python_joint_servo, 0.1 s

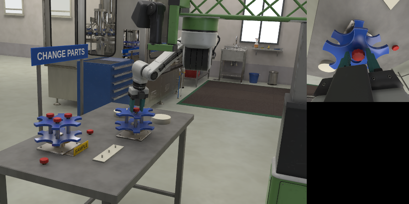R joints 82 107 -126 137 61 -57 -74, 680 -222 165, 14 -15 -98, 69 73 -1, 46. Torso joints 538. Base. Camera 60 1253 604, 33 -91 -24, -94 -35 5
arm.servo_j([1.424, 1.860, -2.191, 2.392, 1.062, -0.994, -1.288])
arm.gripper.move(0.046)
torso.move(0.538)
base.move(0.000, 0.000, 0.000)

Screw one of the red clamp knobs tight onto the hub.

arm.servo_j([1.401, 1.913, -2.189, 2.335, 1.274, -0.878, -1.798])
